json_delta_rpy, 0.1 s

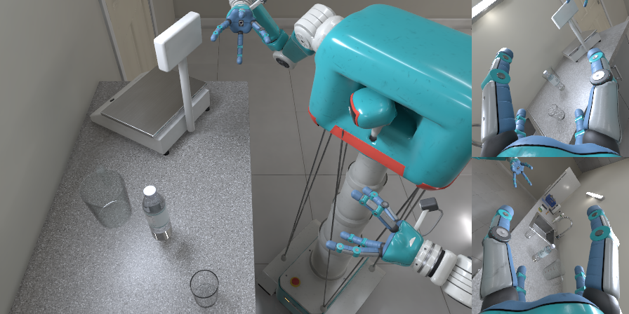R 185 -403 1319, 72 69 -7, 69 -72 3, 126, tips 0 -73 123, 72 0 123, 0 72 123, -72 0 123. L 405 110 1255, 11 -99 -7, -99 -12 5, 126, tips 0 73 123, 73 0 123, 0 -73 123, -73 0 123. Camera 820 213 1861, -46 -46 -76, -71 71 0

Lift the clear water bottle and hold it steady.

{"right": {"position": {"x": 1.5, "y": -0.1, "z": -0.1}, "grip": 0.99, "thumb": {"thumb_x": 0.0, "thumb_y": 5.0, "thumb_z": 0.0}, "index": {"index_x": -5.0, "index_y": 0.0, "index_z": 0.0}, "middle": {"middle_x": 0.0, "middle_y": -5.0, "middle_z": 0.0}, "ring": {"ring_x": 5.0, "ring_y": 0.0, "ring_z": 0.0}}, "left": {"grip": 0.99, "thumb": {"thumb_x": 0.0, "thumb_y": -5.0, "thumb_z": 0.0}, "index": {"index_x": -5.0, "index_y": 0.0, "index_z": 0.0}, "middle": {"middle_x": 0.0, "middle_y": 5.0, "middle_z": 0.0}, "ring": {"ring_x": 5.0, "ring_y": 0.0, "ring_z": 0.0}}}
